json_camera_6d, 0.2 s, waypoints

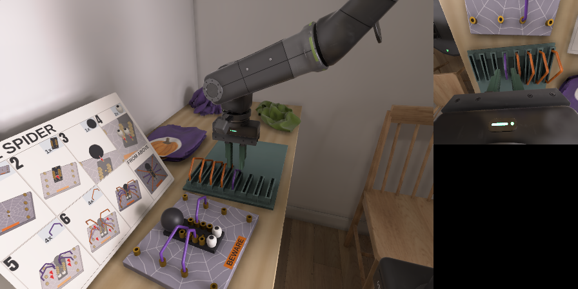R 51 51 659, 2 88 48, -94 -15 31, 22. Base. Camera 459, -2 -88 -48
{"arm": {"position": [0.051, 0.051, 0.659], "rotation": [-0.342, 0.461, -0.819, -0.939, -0.145, 0.311], "gripper": 0.022}, "base": [0.000, 0.000, 0.000]}

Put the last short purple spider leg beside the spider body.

{"arm": {"position": [0.052, 0.059, 0.665], "rotation": [-0.345, 0.460, -0.818, -0.938, -0.148, 0.312], "gripper": 0.022}, "base": [0.000, 0.000, 0.000]}
